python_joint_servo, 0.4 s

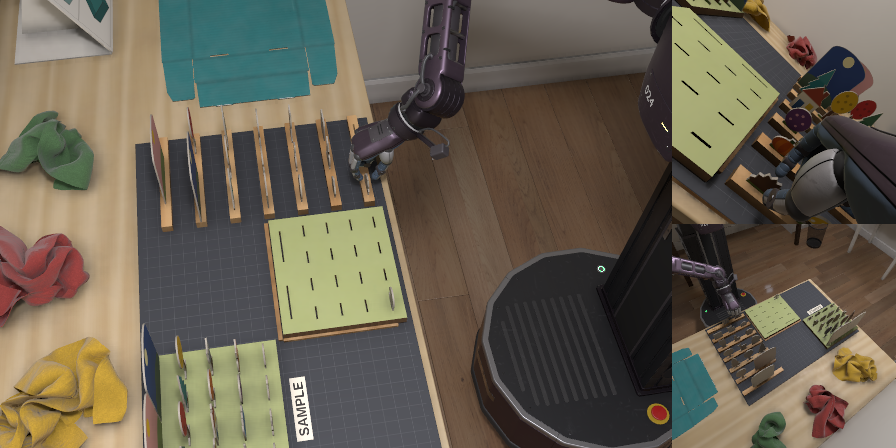R joints 90 37 -120 108 32 -59 99, 533 -109 55, 8 0 -100, 100 -1 8, 6, tips 12 26 105, 13 52 105, 6 37 62, -8 33 56, -18 33 50. Torso joints 657. Base. Camera 727 744 1206, -9 -55 -83, -99 16 0
arm.servo_j([1.577, 0.650, -2.102, 1.890, 0.555, -1.024, 1.730])
arm.gripper.move(0.006)
arm.move_thumb(0.012, 0.026, 0.105)
arm.move_index(0.013, 0.052, 0.105)
arm.move_middle(0.006, 0.037, 0.062)
arm.move_ring(-0.008, 0.033, 0.056)
arm.move_little(-0.018, 0.033, 0.050)
torso.move(0.657)
base.move(0.000, 0.000, 0.000)

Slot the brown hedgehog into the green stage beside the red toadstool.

arm.servo_j([1.547, 0.644, -2.101, 1.869, 0.528, -1.015, 1.739])
arm.gripper.move(0.005)
arm.move_thumb(0.012, 0.029, 0.104)
arm.move_index(0.013, 0.050, 0.105)
